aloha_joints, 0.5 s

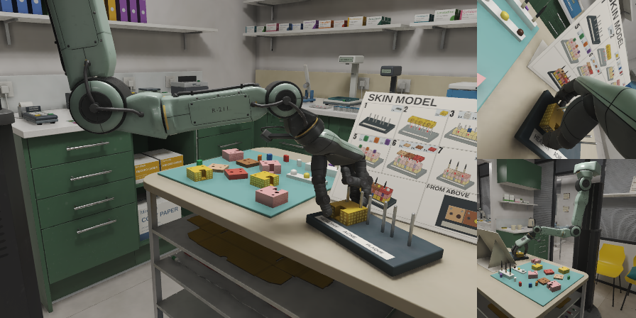R joints 42 1 97 -3 -56 -29, 462 -366 50, -12 -34 -93, 94 -34 0, 70, tips 19 11 149, 31 100 150, 9 100 150, -13 49 72. Torso joints 813. Base. Camera -218 -681 347, 71 65 -27, 67 -74 1
[0.739, 0.022, 1.686, -0.045, -0.977, -0.509, 0.61, 0.019, 0.011, 0.149, 0.031, 0.100, 0.150, 0.009, 0.100, 0.150, -0.013, 0.049, 0.072, 0.813, 0.000, 0.000, 0.000]

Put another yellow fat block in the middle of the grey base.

[0.740, 0.020, 1.729, -0.030, -1.016, -0.532, 0.64, 0.020, 0.010, 0.149, 0.031, 0.102, 0.150, 0.009, 0.102, 0.150, -0.013, 0.048, 0.079, 0.813, 0.000, 0.000, 0.000]
